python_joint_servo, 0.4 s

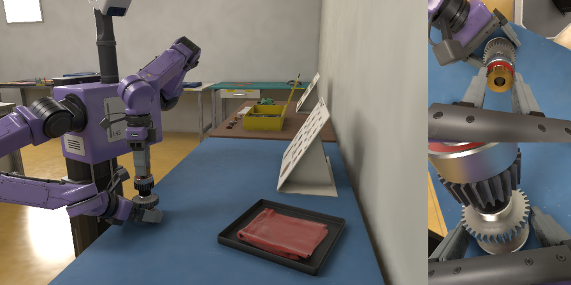R joints 154 103 0 128 -41 -53 116, 363 -174 20, 11 86 -50, 99 -12 0, 94. L joints 132 -16 67 79 -17 -83 133, 364 -173 153, 0 0 -100, -52 85 0, 39. Torso joints 706. Base. Camera 1025 -782 466, -55 79 -27, 83 56 -2
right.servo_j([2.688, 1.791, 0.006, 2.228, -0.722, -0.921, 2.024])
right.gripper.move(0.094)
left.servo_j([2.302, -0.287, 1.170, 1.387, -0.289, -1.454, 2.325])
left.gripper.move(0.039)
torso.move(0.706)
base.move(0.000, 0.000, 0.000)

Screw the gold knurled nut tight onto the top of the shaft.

right.servo_j([2.686, 1.790, 0.008, 2.229, -0.722, -0.919, 2.024])
right.gripper.move(0.054)
left.servo_j([2.262, -0.274, 1.199, 1.387, -0.336, -1.479, 2.170])
left.gripper.move(0.000)
